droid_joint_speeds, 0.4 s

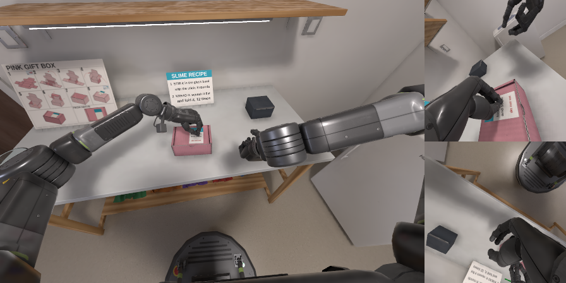R joints 116 45 -112 142 -123 80 104, 426 -167 974, 96 -3 -27, -27 1 -96, 15, tips 15 32 124, 24 62 125, 6 63 126, -10 40 66, -22 39 60. L joints 74 34 -70 87 96 -52 -33, 537 32 888, 6 -20 -98, -26 94 -21, 0, tips 15 -45 122, 24 -50 126, 5 -48 124, -10 -43 56, -22 -42 51. Torso joints 249. Base. Head -4 45. Camera 111 -6 1333, 64 -5 -77, -7 -100 1

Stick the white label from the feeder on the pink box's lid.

[0.00, 0.00, 0.00, 0.01, 0.00, 0.00, 0.01, 0.84, 0.000, 0.000, 0.000, 0.000, 0.000, 0.000, 0.000, 0.000, 0.000, 0.000, 0.000, 0.000, 0.000, 0.000, 0.000, 0.02, 0.09, 0.00, 0.23, -0.07, 0.01, 0.19, 1.00, 0.000, 0.000, 0.000, 0.000, 0.000, 0.000, 0.000, 0.000, 0.000, 0.000, 0.000, 0.000, 0.000, 0.000, 0.000, 0.000, 0.000, 0.000, 0.000, 0.00, 0.00]
